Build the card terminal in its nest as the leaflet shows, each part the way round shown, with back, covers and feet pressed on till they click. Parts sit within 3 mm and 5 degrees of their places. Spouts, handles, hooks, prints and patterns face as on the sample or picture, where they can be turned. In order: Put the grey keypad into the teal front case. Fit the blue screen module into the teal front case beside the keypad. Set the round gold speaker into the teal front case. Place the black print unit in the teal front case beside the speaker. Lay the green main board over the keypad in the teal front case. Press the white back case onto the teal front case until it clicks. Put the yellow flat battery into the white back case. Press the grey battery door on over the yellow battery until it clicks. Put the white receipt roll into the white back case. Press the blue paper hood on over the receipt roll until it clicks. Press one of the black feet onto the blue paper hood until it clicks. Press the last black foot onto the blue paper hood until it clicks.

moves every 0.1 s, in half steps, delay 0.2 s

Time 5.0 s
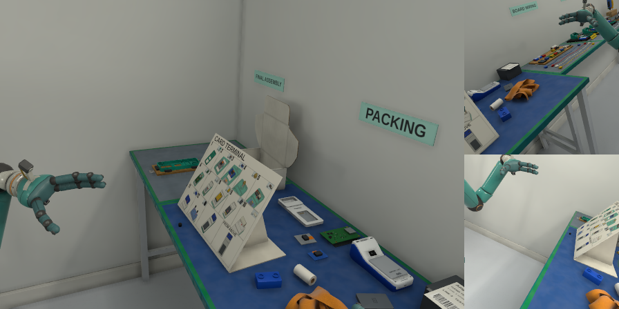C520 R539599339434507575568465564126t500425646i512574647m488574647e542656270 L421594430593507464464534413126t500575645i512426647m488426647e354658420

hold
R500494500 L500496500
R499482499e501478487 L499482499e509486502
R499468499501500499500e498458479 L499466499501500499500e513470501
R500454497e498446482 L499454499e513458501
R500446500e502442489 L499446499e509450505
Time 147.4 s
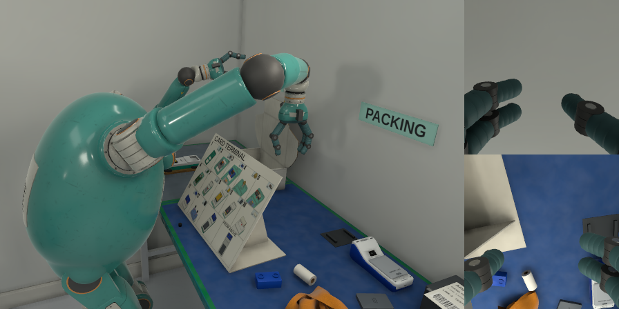C520 R551588509501600501594498535062t500460645i512539646m488539646e519525441 L517538624595477521469421553033t500526646i512476647m488475647e418609633

R554534413500468500500e499528450
R551532414500468500500
R551532414498466499500
R552538412498466499500
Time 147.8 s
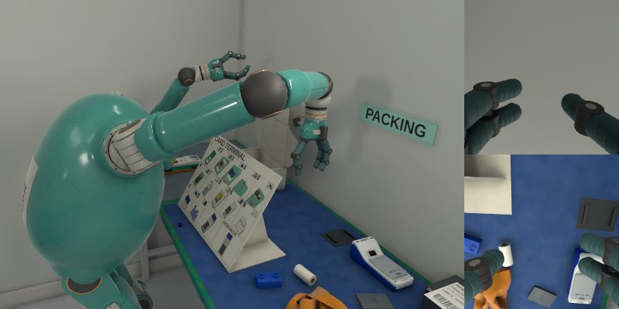C520 R563595490501600502582498557062t500460645i512539646m488539646e519532428 L517538624595477521469421553033t500526646i512476647m488475647e418609633

R551536414500466500500
R551538414500468500500e497526472
R551540416500468500500e499522481
R548542418500466500500e504524486
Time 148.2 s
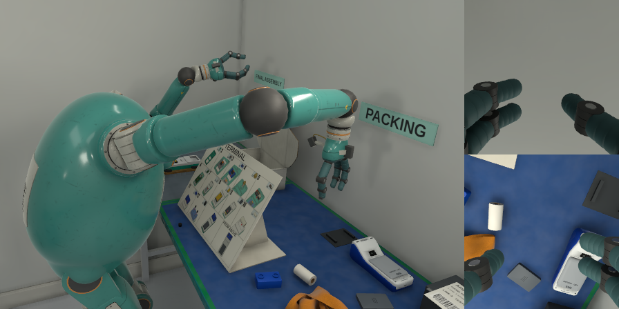C520 R574602472501600502566498575062t500460645i512539646m488539646e519538420 L517538624595477521469421553033t500526646i512476647m488475647e418609633

R548548419499466498500e507526489
R548552419499466498500
R544558425500466500500
R541564430500466500500
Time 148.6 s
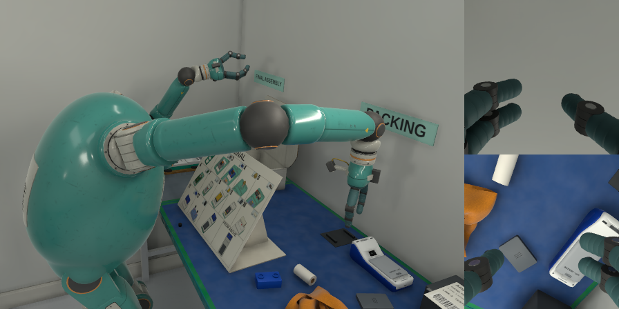C520 R585612453500600502546498589062t500460645i512539646m488539646e520544417 L517538624595477521469421553033t500526646i512476647m488475647e418609633

R537576437500466500500
R532584448500466500500
R522588462499468498500
R514586477499472498500
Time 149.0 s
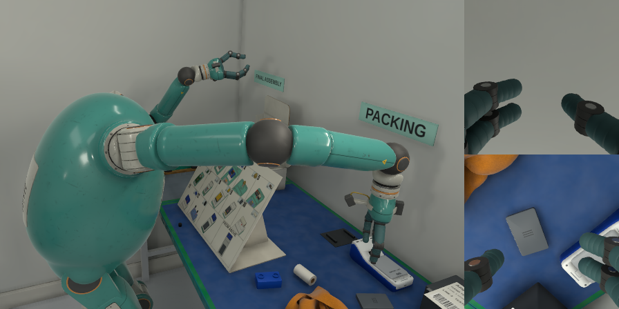C520 R594626438500600503522498597062t500460645i512539646m488539646e523553418 L517537624595477521469421553033t500526646i512476647m488475647e418609633

R507572489500476500500e512540518
R503554497500482500500e509528515
R500530500e503514505
Re500504500
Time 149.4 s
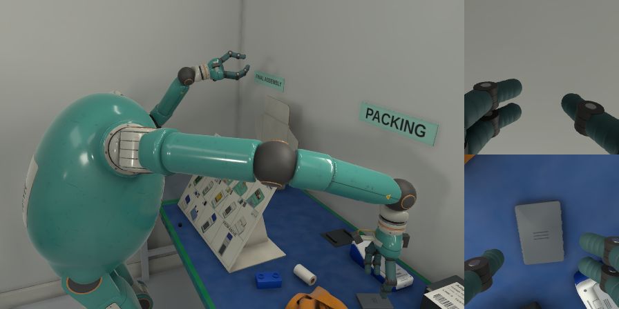C520 R597644432499600502501498600062t500460645i512539646m488539646e527565421 L517538624595477521469421553033t500526646i512476647m488475647e418609633

hold
hold
hold
R502500501500498500500
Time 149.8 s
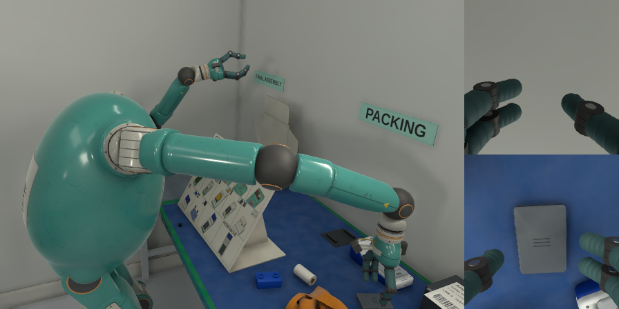C520 R597648432500600502498498600062t500460645i512539646m488539646e527566422 L517538624595477521469421553033t500526646i512476647m488475647e418609633

R502508501
R502520501500502500500
R502530501
R502532501
R502528501
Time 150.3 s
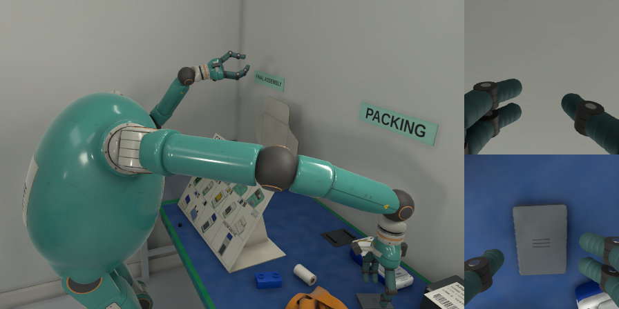C520 R598649432500600502497498600062t500460645i512539646m488539646e527568423 L517538624595477521469421553033t500526646i512476647m488475647e418609633

R500522500
R500514500
hold
hold
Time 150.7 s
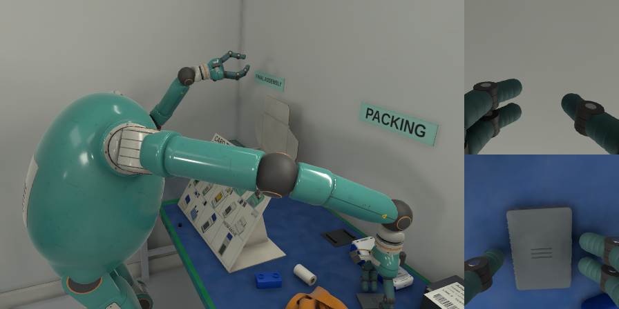C520 R598655432500600502498498600062t500460645i512539646m488539646e528572424 L517538624595477521469421553033t500526646i512476647m488475647e418609633

R500502500
R500504500
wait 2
R500502500t500505500i500495500m500495500
R500498500
Ri500495500
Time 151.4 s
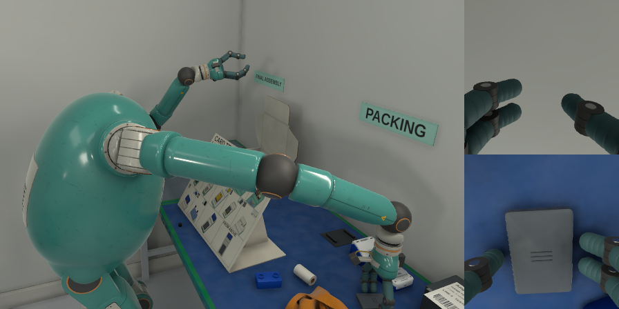C520 R598656432500600502498498600062t500459645i512539646m488539646e528573425 L516538624595477521469421553033t500526646i512476647m488475647e418609633

Rt500505500i500495500m500495500
Rt500505500i500495500m500495500
Rt500505500i500495500m500495500
Rt500501500i500499500m500499500
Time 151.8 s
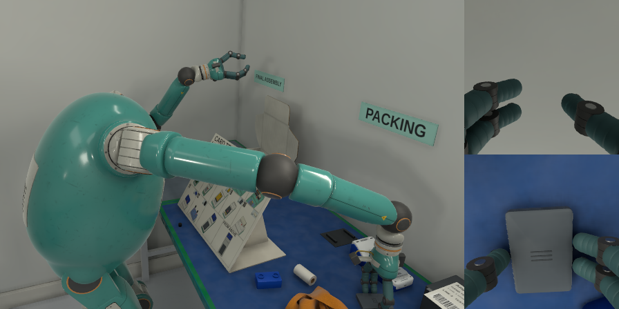C520 R598656432500600502498498600051t500465645i512533646m488533646e528572424 L517538624595477521469421553033t500526646i512476647m488475647e418609633

Rt500504499i500497499m500497499
Rt500505499
R500494500t500506499m500496499 L500498500494500498500
R500488500i500496500 L499496502486502496500
R500482500 L498494501479504493500
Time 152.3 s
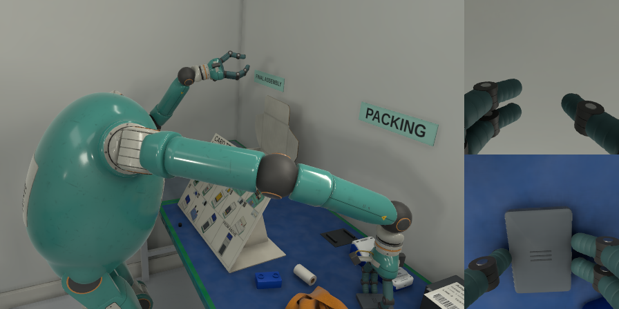C520 R598656432500600502498498600049t500466645i512532646m488532646e528572424 L517538624595477521469421553033t500526646i512476647m488475647e418609633

R500474500 L497494503475504492500
R498454499 L499496504471506492500
R495436497 L499500502469508494500
R482420491e479440468 L500502500470508494500
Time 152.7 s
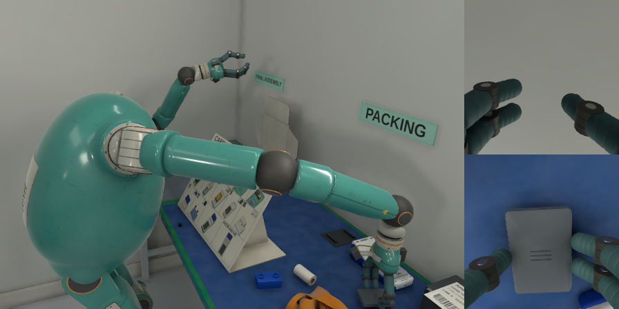C520 R598651432500600502498498600049t500466645i512532647m488532646e528570423 L516536624594476523467433566033t500526646i512476647m488475647e422612630

R467416485e468432455 L502504499474506495500
R443432475 L502504499478506496500
R422458465 L502506499482506497500e506510491
R417476462
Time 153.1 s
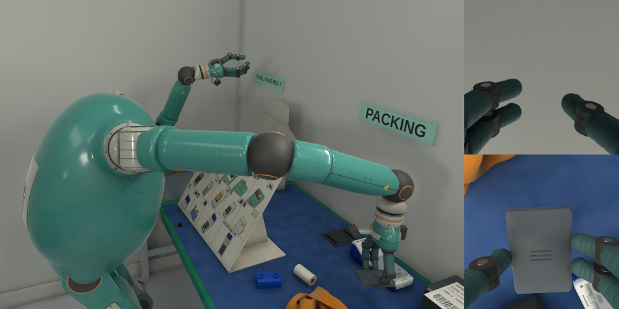C520 R593634430500600502498498600049t500466645i512532647m488532646e523558416 L517537624595477522469449580033t500526646i512476647m488475647e427616627

R422488467
R434496475
R449500481
R472500489
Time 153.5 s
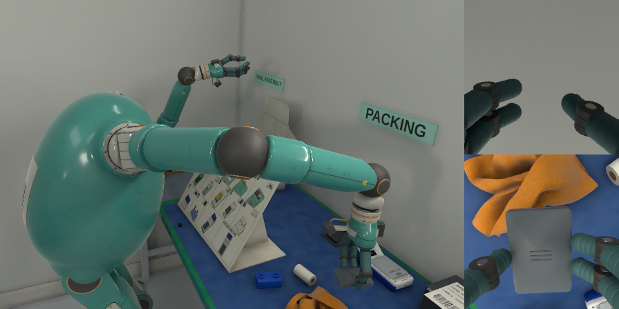C520 R576630422500600502498498600049t500466645i512532647m488532646e509551399 L517537624595477521470455584033t500526646i512476647m488475647e428617625

L501500498
hold
hold
B500501501
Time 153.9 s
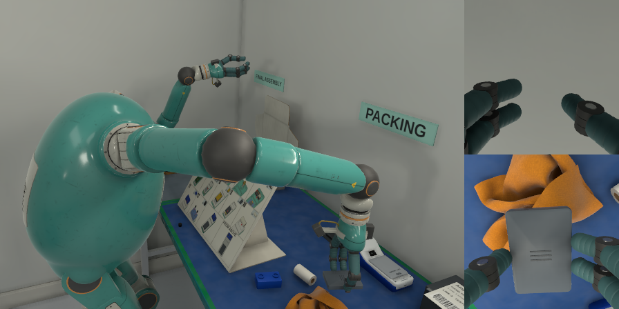C520 R571629420500600502498498600049t500466645i512532647m488532646e503550394 L517537624595477521470454584033t500526646i512476647m488475647e428617626

B501504505
R500500500 B502509514
B503516524
B504523534
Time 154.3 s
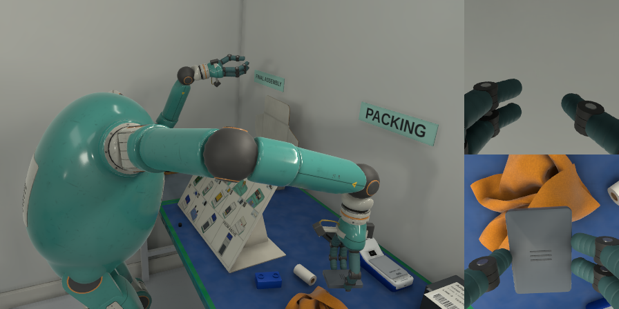C520 R571630423500600502497498600049t500466645i512532647m488532646e504550396 L515537625595477522469454583033t500526646i512476647m488475647e427617626

B505528541
B505531547
B505533550
B506535552
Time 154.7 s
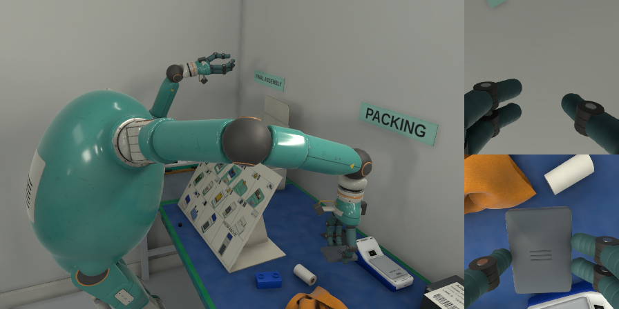C520 R576630450500600502486498599049t500466645i512532647m488532646e511550413 L499537646592477532461454580033t500526646i512476647m488475647e413617636

B506534550
B505532548
B504529543
B504524536
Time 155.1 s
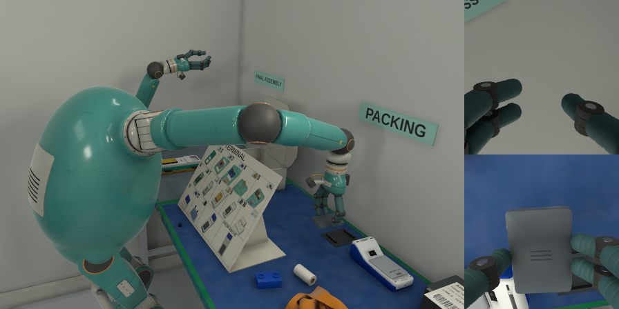C520 R578629490499600501471498596049t500466645i512532647m488532646e519550443 L472538672586477546449454573033t500526646i512476647m488475647e389617648

B504518528
B503512519
B501506509
R500500497503500500500
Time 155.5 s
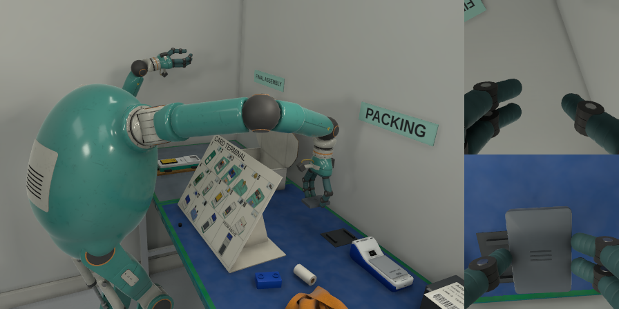C520 R576629516499600501461499592049t500466645i512532647m488532646e522550466 L451538686581477555442454567033t500526646i512476647m488475647e369617654

R500500497
hold
hold
hold
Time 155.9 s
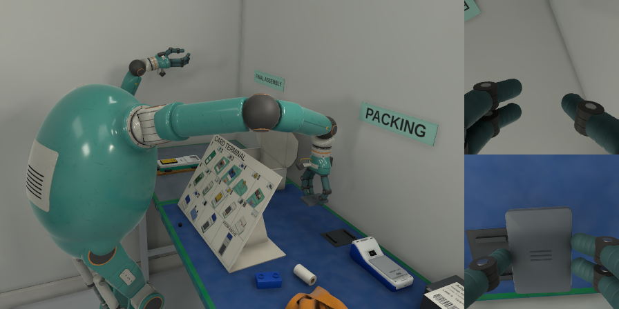C520 R575629518499600502461497592049t500466645i512532647m488532646e522550468 L450537686580477555441454567033t500526646i512476647m488475647e366617655

hold
hold
L500500500
hold
R500498500
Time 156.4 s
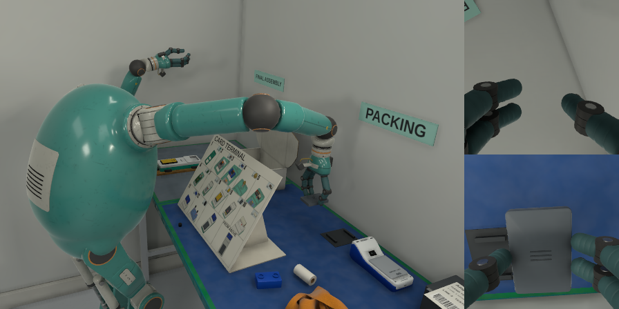C520 R575629518499600502461497592049t500466645i512532647m488532646e522550468 L450537687580477555441454567033t500526646i512476647m488475647e367617655

R499482504
R496462512
R485452534
R472450554 L500500500
R460456570
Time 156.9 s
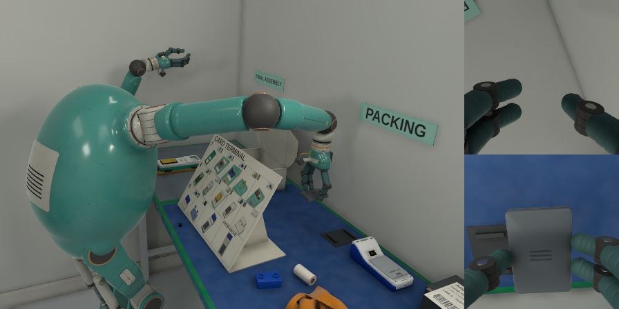C520 R575624520499600503461497592049t500466645i512532647m488532646e522549468 L450537687580477555441454567033t500526646i512476647m488475647e366617655

R451464583
R443474587
R439482586e511486538
R435486584e512484544
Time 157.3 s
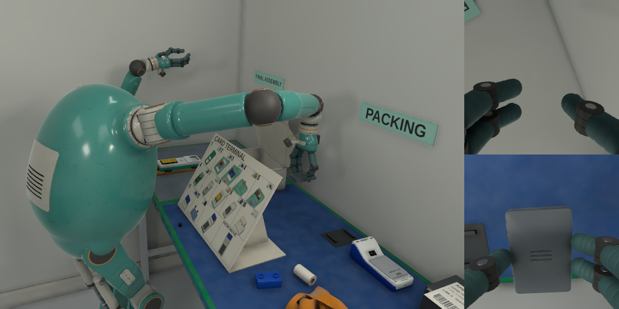C520 R565615536500600502461498592049t500466645i512532647m488532646e523547472 L450537687580477555441454567033t500526646i512476647m488475647e367617655

R434488583
R431490580
R429494579
R427496578
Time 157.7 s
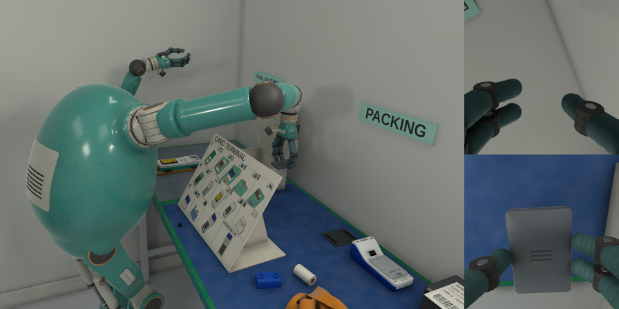C520 R551612554500600502461498592049t500466645i512532647m488532646e526545481 L450537687580477555441454567033t500526646i512476647m488475647e367617655

R426496577e504484562
R424496576
R421498573
R421500573
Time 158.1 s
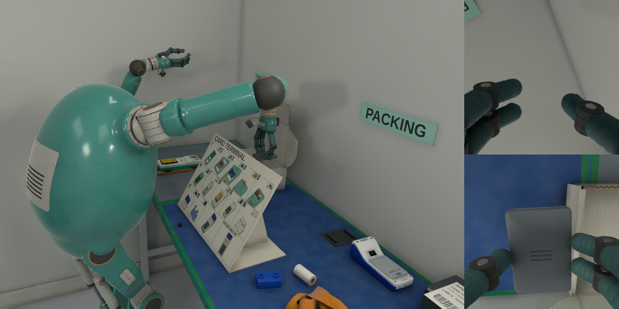C520 R535611570500600502461498592049t500466645i512532647m488532646e528542494 L450537687580477555441454567033t500526646i512476647m488475647e367617655

R420500571e495488574
R420500568e490488577
R417502568e485488581
R417502568e481488580
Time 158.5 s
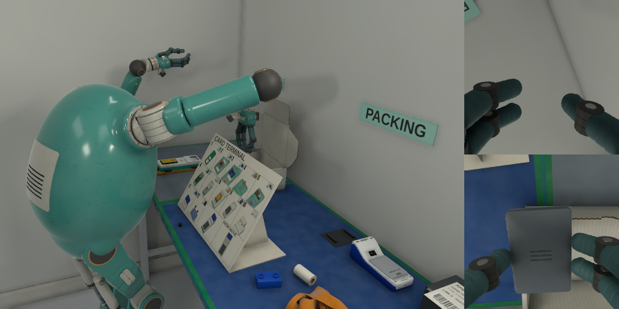C520 R518611586499600502461498592049t500466645i512532647m488532646e528540510 L450538687580477555441454567033t500526646i512476647m488475647e367617655

R417504565
R416506563
R414504563
R413508560e463498577
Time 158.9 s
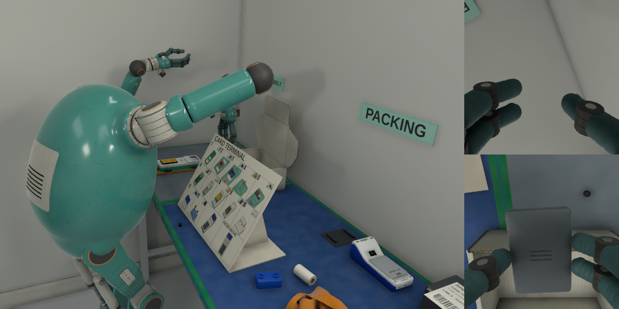C520 R500612600499600502461498592049t500466645i512532647m488532646e524538528 L450538687580477555441454567033t500526646i512476647m488475647e367617655

R412510559502498501500e456500580
R411512556e451500576
R411516553
R409516552
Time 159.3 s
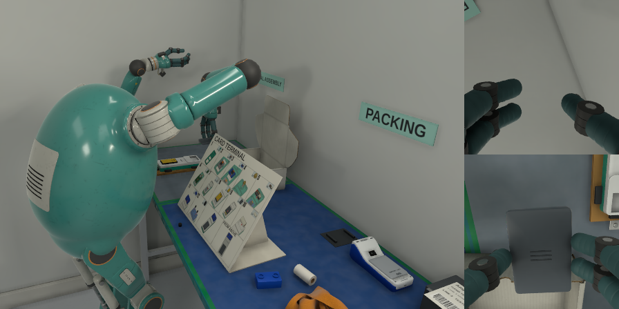C520 R481614613499600502460498592049t500466645i512532647m488532646e516538545 L450538687580477555441454567033t500526646i512476647m488475647e367617655

R407522548
R407526545e434514566
R408532544e429514562
R413544537e434526556
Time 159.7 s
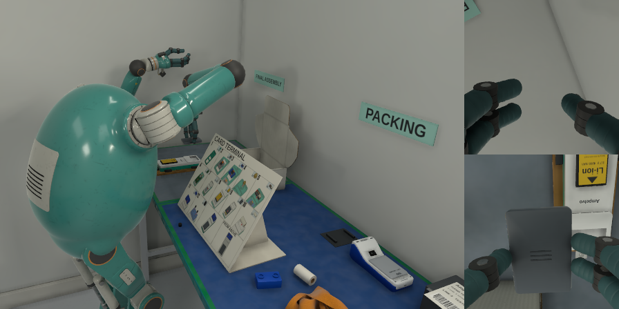C520 R461618624499600502460498592049t500466645i512532647m488532646e504541561 L450537687580477555441454567033t500526646i512476647m488475647e367617655

R417558531
R433566523
R450574513
R471568506
